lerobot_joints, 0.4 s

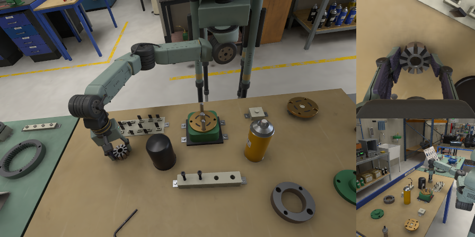R joints 68 100 -84 68 -83 99 -33, 746 -343 29, 0 0 -100, -57 82 0, 55. Torso joints 554. Base. Camera 1030 45 600, -61 -26 -75, -22 96 -15
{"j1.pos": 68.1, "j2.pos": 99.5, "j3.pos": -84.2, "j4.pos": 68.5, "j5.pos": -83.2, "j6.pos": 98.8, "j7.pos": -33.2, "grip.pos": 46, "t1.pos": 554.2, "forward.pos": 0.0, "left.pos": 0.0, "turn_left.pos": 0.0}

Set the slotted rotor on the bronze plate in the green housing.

{"j1.pos": 67.9, "j2.pos": 100.4, "j3.pos": -83.7, "j4.pos": 67.9, "j5.pos": -82.7, "j6.pos": 99.7, "j7.pos": -33.4, "grip.pos": 34, "t1.pos": 554.3, "forward.pos": 0.0, "left.pos": -0.2, "turn_left.pos": 0.0}
